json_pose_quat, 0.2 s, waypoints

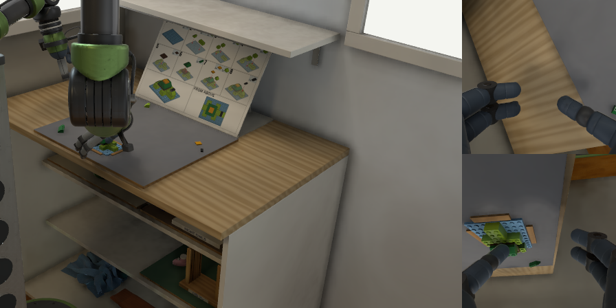R 286 54 39, 2 63 -78, -100 0 -2, 72, tips 0 -44 145, 12 45 147, -12 45 147. L 399 309 143, 46 21 -86, -47 -77 -44, 38, tips 0 28 130, 12 -27 131, -12 -27 130. Base. Camera -641 -1063 779, 71 53 -46, 62 -78 8
{"right": {"position": [0.286, 0.054, 0.039], "rotation": [0.243, -0.668, 0.665, 0.228], "gripper": 0.072, "thumb": [0.000, -0.044, 0.145], "index": [0.012, 0.045, 0.147], "middle": [-0.012, 0.045, 0.147]}, "left": {"position": [0.399, 0.309, 0.143], "rotation": [0.177, -0.921, 0.290, -0.192], "gripper": 0.038, "thumb": [0.000, 0.028, 0.130], "index": [0.012, -0.027, 0.131], "middle": [-0.012, -0.027, 0.130]}, "base": [0.000, 0.000, 0.000]}

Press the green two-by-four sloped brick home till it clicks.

{"right": {"position": [0.283, 0.059, 0.031], "rotation": [0.226, -0.671, 0.665, 0.237], "gripper": 0.075, "thumb": [0.000, -0.047, 0.146]}, "left": {"position": [0.400, 0.309, 0.142], "rotation": [0.176, -0.921, 0.290, -0.191], "thumb": [0.000, 0.028, 0.129]}, "base": [0.000, 0.000, 0.001]}
